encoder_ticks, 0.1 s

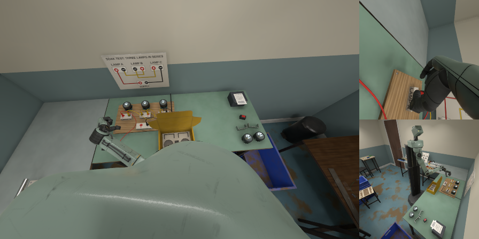R joints -77 17 88 -29 -62 -16, 335 590 87, 63 -7 -78, 12 99 0, 25, tips 22 25 129, 23 86 130, 8 53 89, -13 49 79. Torso joints 686. Base. Camera 93 21 850, 48 15 -86, 31 -95 0
1173,2244,3051,1714,1340,1862,25,22,25,129,23,86,130,8,53,89,-13,49,79,686,0,0,2048

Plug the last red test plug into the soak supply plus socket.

1203,2224,3101,1881,1289,1849,24,22,27,129,23,86,130,8,53,89,-13,49,79,686,0,0,2048
